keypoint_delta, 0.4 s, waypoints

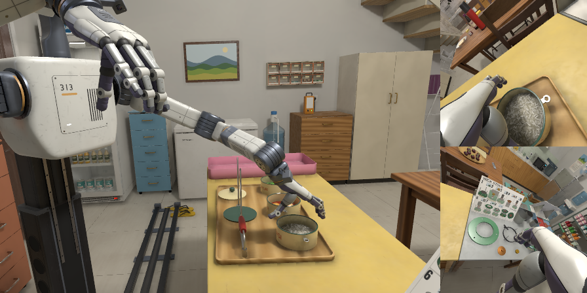R -137 26 419, 0 100 0, 90 0 -44, 96, tips 15 -12 123, 21 106 124, 4 106 125, -13 107 122, -28 104 102. L 220 423 780, -10 99 -2, -98 -10 -16, 96, tips 15 36 106, 21 -130 107, 4 -130 108, -13 -130 105, -30 -123 86. Base. Camera 503, -1 23 97, 100 4 0

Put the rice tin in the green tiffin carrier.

R500500500 L500525499499499502500499500t500495505i500505504m500505504r500505504l501506507
